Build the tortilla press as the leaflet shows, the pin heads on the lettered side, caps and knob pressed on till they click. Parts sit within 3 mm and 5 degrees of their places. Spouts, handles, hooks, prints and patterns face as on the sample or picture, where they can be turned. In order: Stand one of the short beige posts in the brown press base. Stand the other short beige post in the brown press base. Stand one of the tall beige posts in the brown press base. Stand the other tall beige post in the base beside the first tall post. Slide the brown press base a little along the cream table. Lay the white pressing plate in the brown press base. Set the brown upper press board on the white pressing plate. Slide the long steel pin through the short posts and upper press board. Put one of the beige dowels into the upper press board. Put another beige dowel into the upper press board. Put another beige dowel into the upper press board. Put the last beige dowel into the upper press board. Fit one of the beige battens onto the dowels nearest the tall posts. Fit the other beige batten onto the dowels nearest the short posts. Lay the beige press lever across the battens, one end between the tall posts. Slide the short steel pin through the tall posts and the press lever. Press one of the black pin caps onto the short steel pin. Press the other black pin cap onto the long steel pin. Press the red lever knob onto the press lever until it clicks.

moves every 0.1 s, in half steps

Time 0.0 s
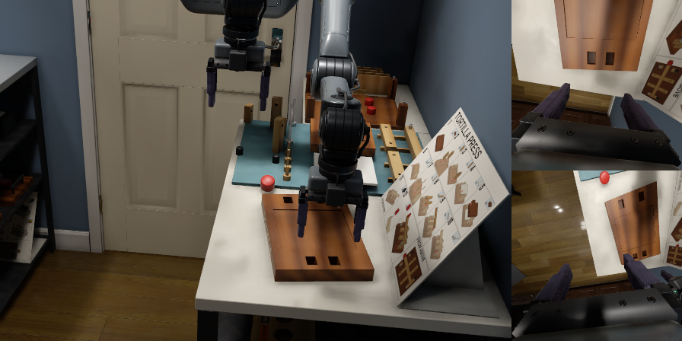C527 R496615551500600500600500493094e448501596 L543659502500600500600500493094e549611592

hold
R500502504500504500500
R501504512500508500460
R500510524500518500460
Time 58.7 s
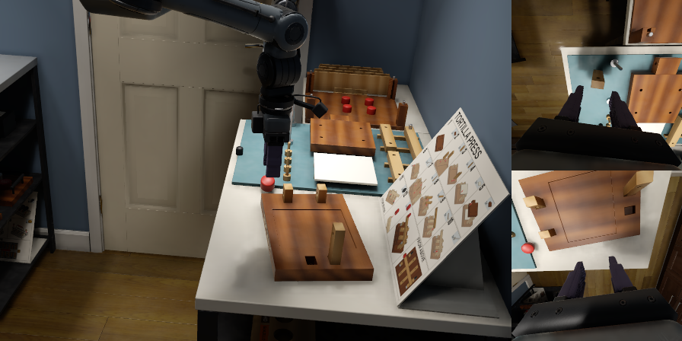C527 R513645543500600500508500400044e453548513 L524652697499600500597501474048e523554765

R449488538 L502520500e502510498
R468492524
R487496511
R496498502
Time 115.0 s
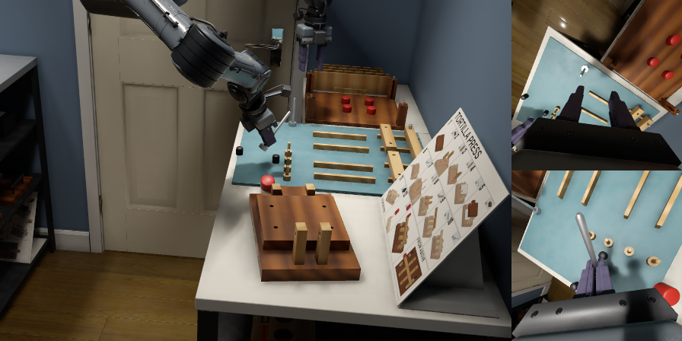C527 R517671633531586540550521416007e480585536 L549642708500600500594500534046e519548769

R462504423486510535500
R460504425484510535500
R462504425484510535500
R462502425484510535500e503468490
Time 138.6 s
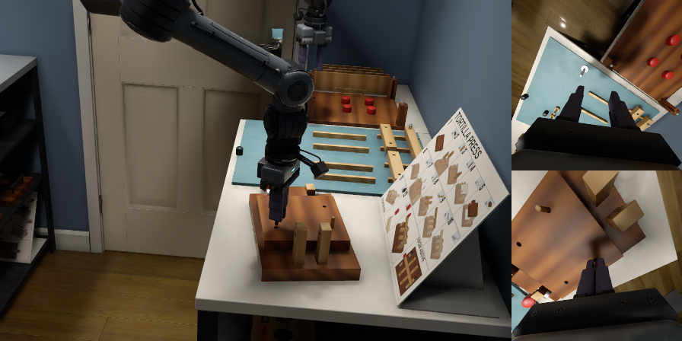C527 R520669533500600500458500409007e460559516 L549642708500600500594500534046e519548769

R500504504
R500508506
R500510504500500498500
R500510502
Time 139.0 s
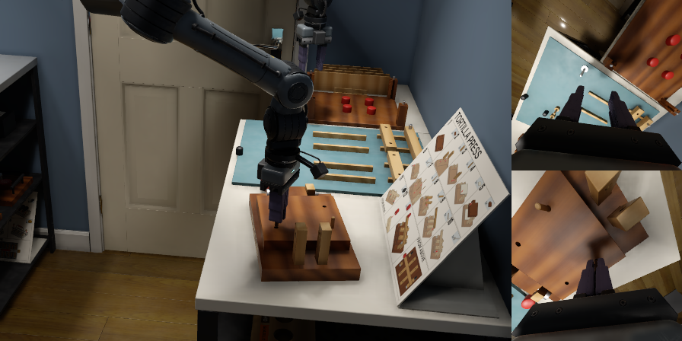C527 R520670534500600500458500409007e461560516 L549642708500600500594500534046e519548769

R498510500
R498510500
R498512500
R496516502
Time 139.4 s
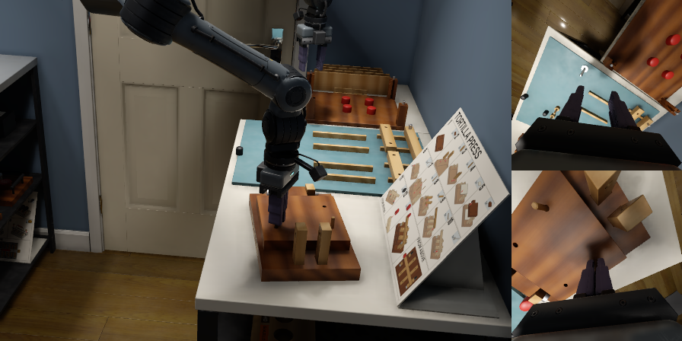C527 R520671533501600500458501409007e461560516 L549642708500600500594500534046e519548769

R494518502
R494520502
R494524502
R494526502
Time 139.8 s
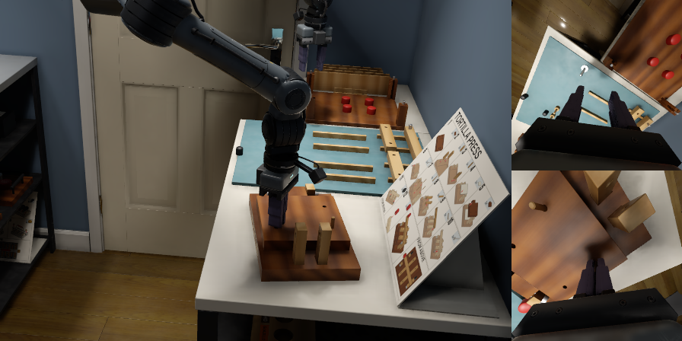C527 R520673533501600500458501409007e461561516 L549642708500600500594500534046e519548769

R492526505
R490526505
R488528505500500502500
R488530505
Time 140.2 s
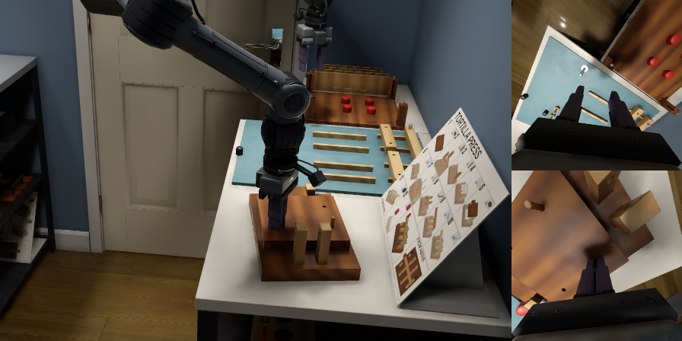C527 R520675533502600500458500409007e461562516 L549642708500600500594500534046e519548769

hold
R498502502500500500500
hold
hold
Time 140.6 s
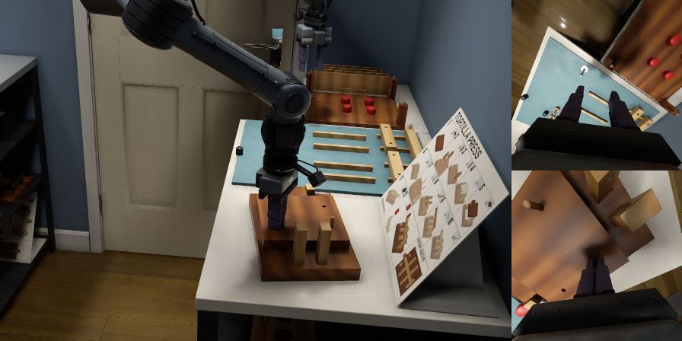C527 R520675534501600500458500409007e461562516 L549642708500600500594500534046e519548769

hold
hold
hold
R500500498500500502500
R500498498
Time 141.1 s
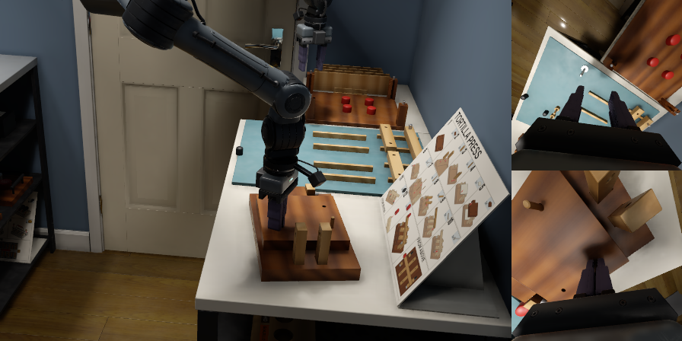C527 R520675534501600500458500409007e462562517 L549642708500600500594500534046e519548769

hold
R500496498500500500517
hold
hold
hold
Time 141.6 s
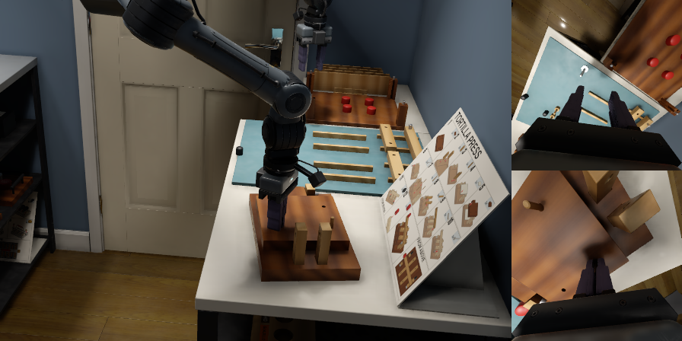C527 R520674533500600500458500409015e462562517 L549642708500600500594500534046e519548769

R502498500
hold
hold
hold
R500486500
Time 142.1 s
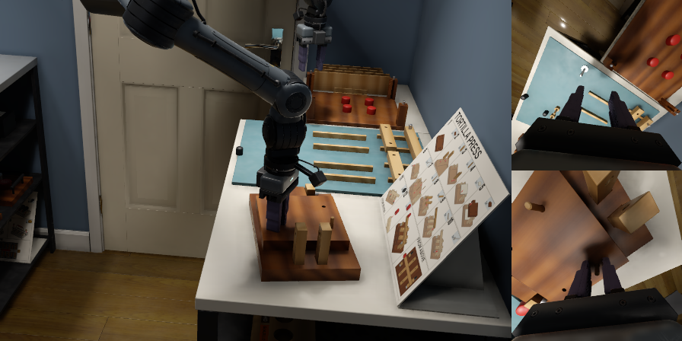C527 R520674533500600500458500409024e462562517 L549642708500600500594500534046e519548769

R500468500
R500450504
R501442516
R505456544500498500500
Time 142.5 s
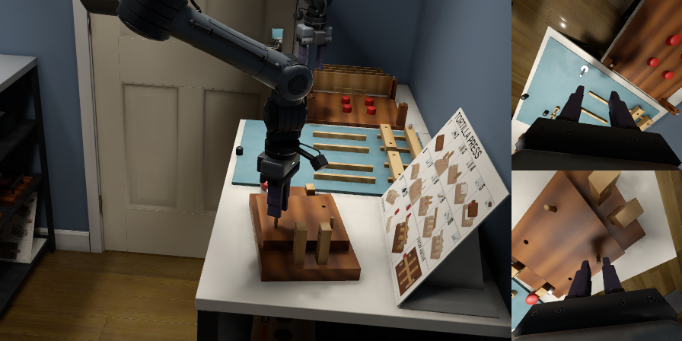C527 R520664535501600500458500409024e459558515 L549642708500600500594500534046e519548769

R509476576500498500503
R511490595500498502500
R511496599500496502500e552500528
R511500599e554500532
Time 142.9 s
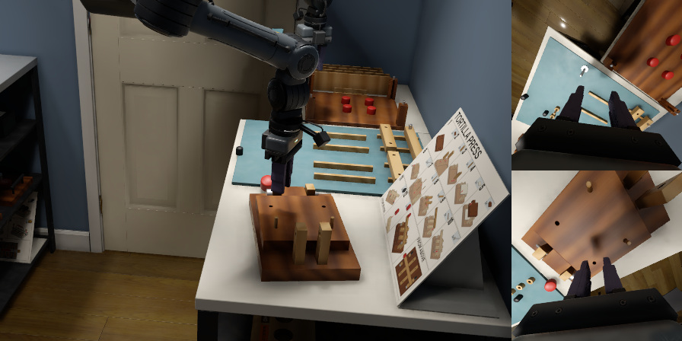C527 R522661554500600500460500408027e467557519 L549642708500600500594500534046e519548769

R511500599502498500500
R511500599502498500500
R511500599500496500500
R511500599
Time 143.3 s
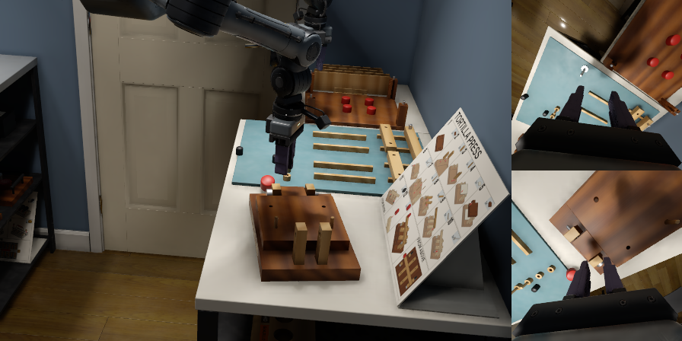C527 R525661576500600500462500408027e480559528 L549642708500600500594500534046e519548769

R511500599500498500500
R511498597500498500500e557506562
R511498599500496500500e555504566
R511500599e551508570
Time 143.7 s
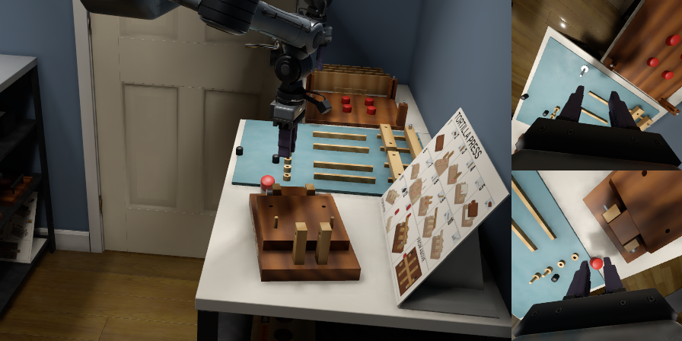C527 R527660598500600500464500407027e492561542 L549642708500600500594500534046e519548769

R511500599502498500500
R511498599502498500500
R511500599500498500500
R511500599500496500500e538492587
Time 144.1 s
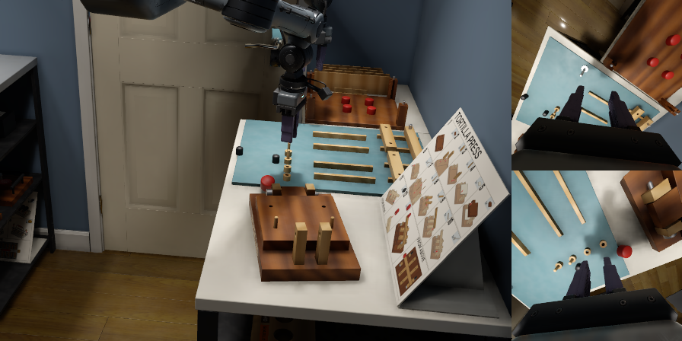C527 R530660620500600500465500406027e502564559 L549642708500600500594500534046e519548769

R511504593e535486592
R509520572500498500500e521502573
R505540548
R502542522
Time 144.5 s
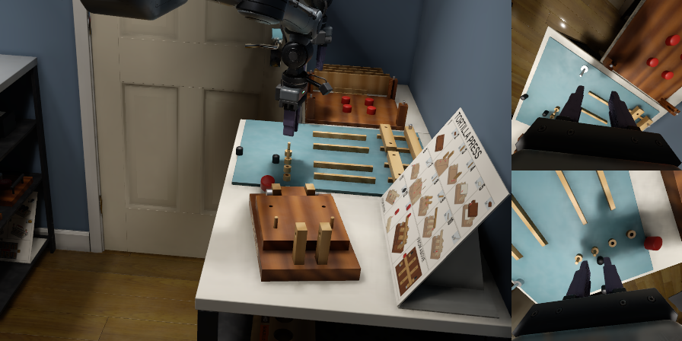C527 R532664636500600500467500406027e507565575 L549642708500600500594500534046e519548769

R500532506
R500518500
hold
hold
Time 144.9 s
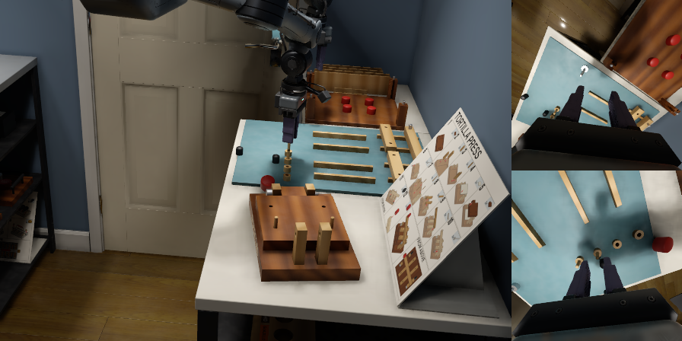C527 R532670637500600500467500406027e507568577 L549642708500600500594500534046e519548769

R500500498
hold
hold
R500512498
R500526498
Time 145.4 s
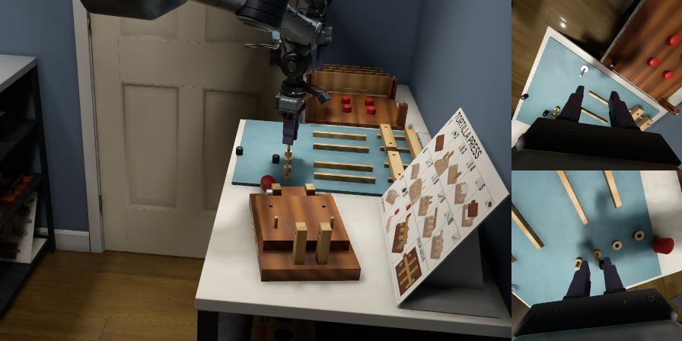C527 R532671637500600500467500406027e507568577 L549642708500600500594500534046e519548769

R498542498
R500552498
R500546500
R500530500
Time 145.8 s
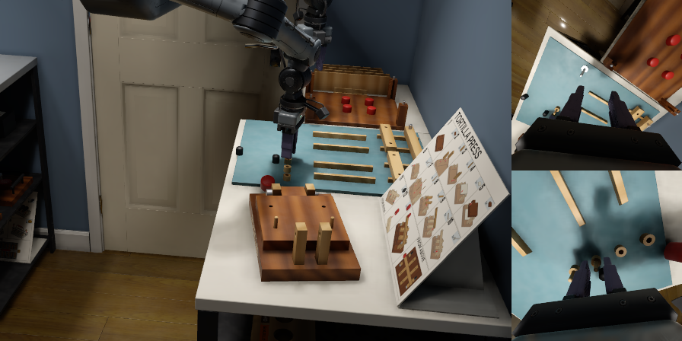C527 R532681637500600500467500406027e506574579 L549642708500600500594500534046e519548769

R500516500
hold
hold
R500498500500500500473
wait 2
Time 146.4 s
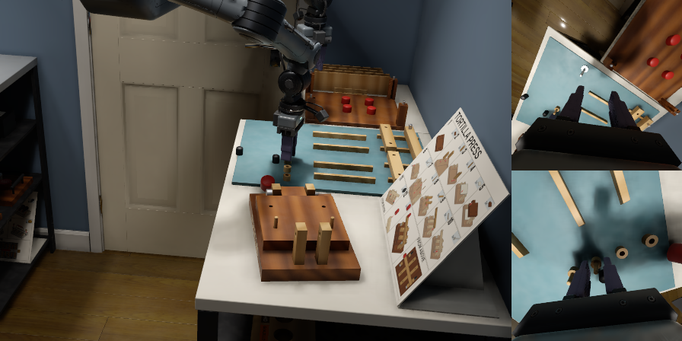C527 R532682637500600500467500406027e506575579 L549642708500600500594500534046e519548769

hold
hold
hold
hold
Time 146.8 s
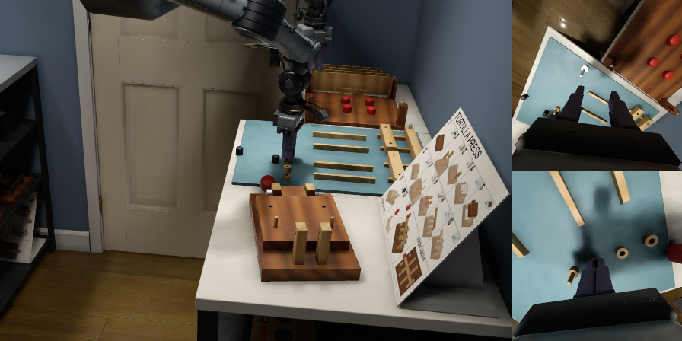C527 R532682637500600500467500406007e506575579 L549642708500600500594500534046e519548769

hold
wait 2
R500484500
R502464498
R505446484
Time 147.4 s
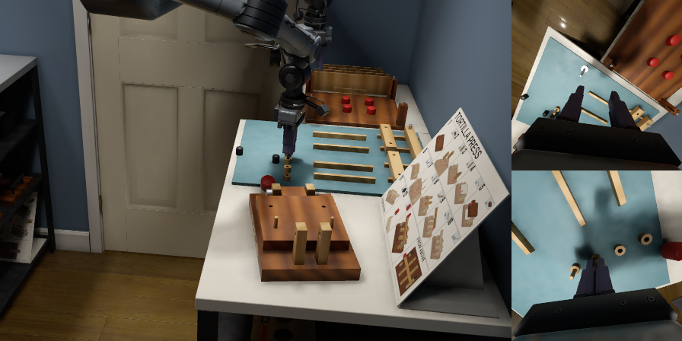C527 R532678637500600500467500406007e506573578 L549642708500600500594500534046e519548769

R506440466
R513454435500502500500
R520474410500504500500e485468429
R521484398e479470425
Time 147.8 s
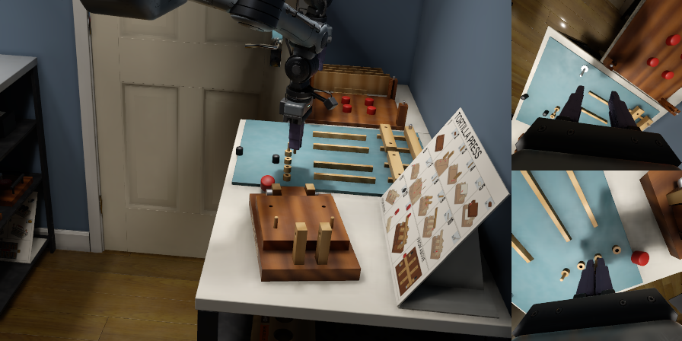C527 R535668620500600500465500406007e504565566 L549642708500600500594500534046e519548769

R521484396500504500500
R521484396
R523484396500504500500
R523486396500504500500
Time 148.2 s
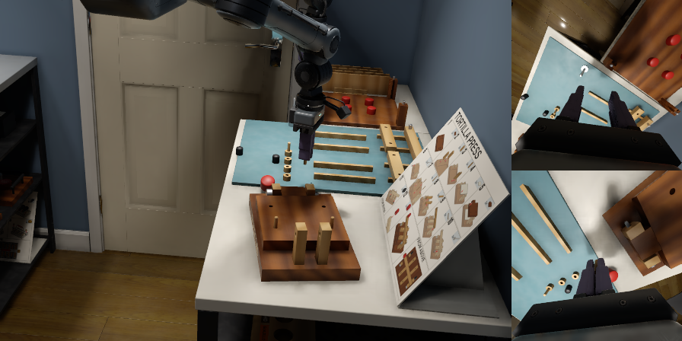C527 R539665600500600500463501407007e498560550 L549642708500600500594500534046e519548769

R521486396498504500500
R521484396498504500500
R523484396500504500500
R523484396500504500500e475482466
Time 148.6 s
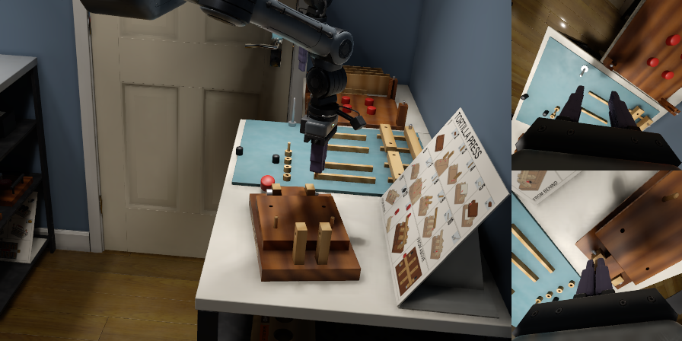C527 R544661574500600500460500408007e491557540 L549642708500600500594500534046e519548769

R521490402500504500500e482482475
R516510421
R510532445
R504542474
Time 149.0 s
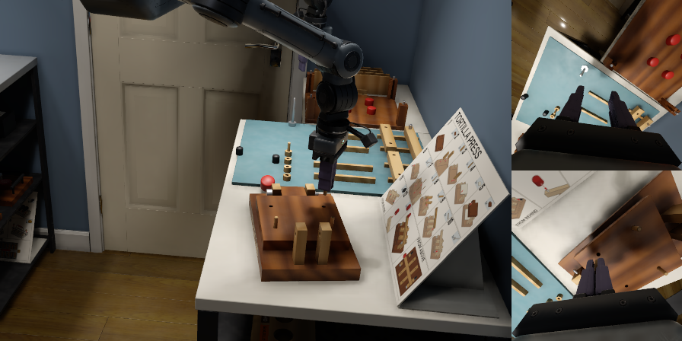C527 R547665558500600500458500409007e488556536 L549642708500600500594500534046e519548769

R503536492
R502520500
hold
R500500500
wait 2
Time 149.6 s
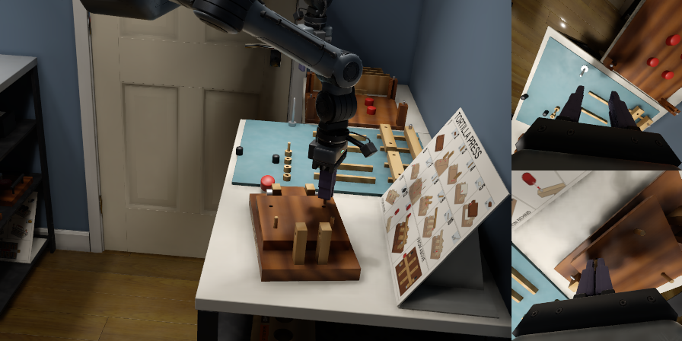C527 R548669558500600500458500409007e489559537 L549642708500600500594500534046e519548769

R498504500
R496508498
R498510498
R500510500
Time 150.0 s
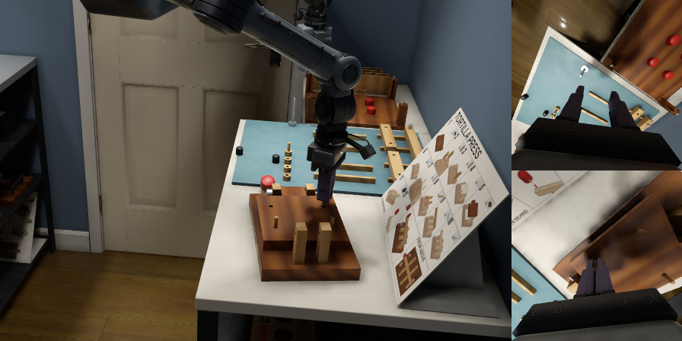C527 R547670558500600500458500409007e489560537 L549642708500600500594500534046e519548769

R498510502
R496510500
R496512500
R494516500
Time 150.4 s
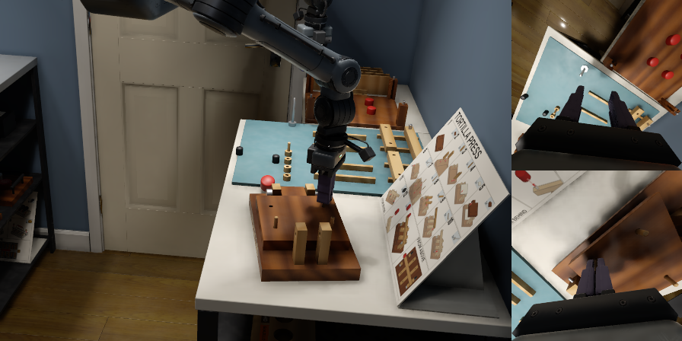C527 R547671558501600500458500409007e489561537 L549642708500600500594500534046e519548769

R494518500
R494520500
R494524500
R494526500
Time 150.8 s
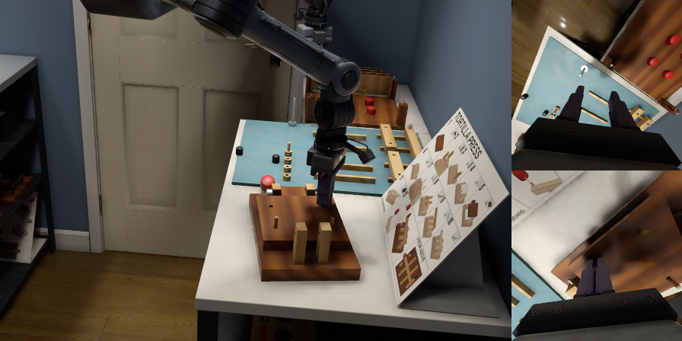C527 R547673558501600500458500409007e489562537 L549642708500600500594500534046e519548769

R492526501
R490526501
R488526501
R486528503500502502500
